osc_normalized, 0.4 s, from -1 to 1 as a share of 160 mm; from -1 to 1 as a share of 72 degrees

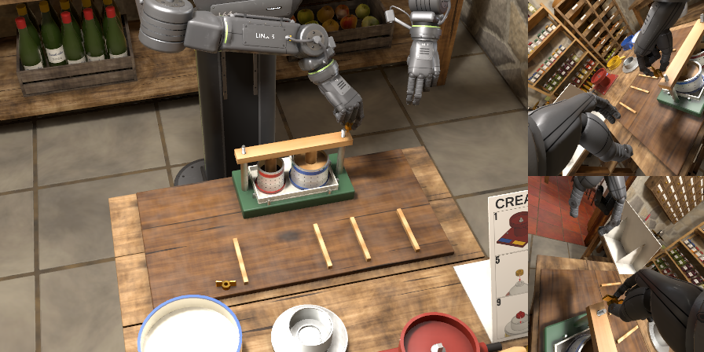R 446 138 202, 1 0 -100, 76 65 1, 0, tips 12 39 103, 13 63 105, 5 38 53, -9 35 47, -18 35 43. L 424 295 237, 0 0 -100, -94 33 0, 44, tips 12 -11 105, 20 -68 106, 5 -68 105, -8 -34 55, -18 -33 49. Base. Camera 1569 -291 1258, -68 15 -72, 22 98 0

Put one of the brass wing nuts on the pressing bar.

[0.000, 0.003, 0.001, 0.000, 0.000, 0.000, 1.00, 0.006, -0.001, 0.005, 0.000, 0.000, 0.000, 0.000, 0.000, 0.000, 0.000, 0.000, 0.000, 0.000, 0.000, 0.000, 0.002, -0.004, 0.000, 0.000, 0.000, 0.000, -0.09, 0.000, 0.000, 0.000, 0.000, 0.000, 0.000, 0.000, 0.000, 0.000, 0.000, 0.000, 0.000, 0.000, 0.000, 0.000, 0.000, 0.000, 0.000]
